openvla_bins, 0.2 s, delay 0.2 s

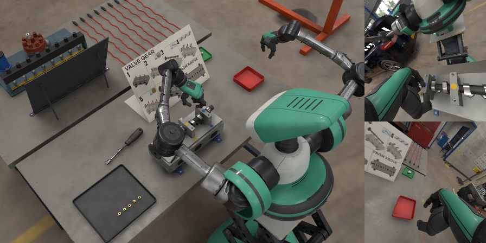R 385 -313 1679, 2 61 79, -43 -71 56, 22, tips 15 21 124, 16 72 125, 6 44 74, -10 40 66, -21 39 60. L 49 -62 1573, 2 61 79, -97 -16 15, 8, tips 18 -31 107, 18 -63 108, 7 -43 74, -10 -40 66, -22 -39 59. Base. Camera 1404, -2 -61 -80

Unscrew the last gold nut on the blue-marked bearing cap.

128 128 128 128 128 128 59 128 128 128 128 128 128 128 128 128 128 128 128 128 128 128 132 129 137 128 149 157 19 128 128 128 128 128 128 128 128 128 128 128 128 128 128 128 128 128 128
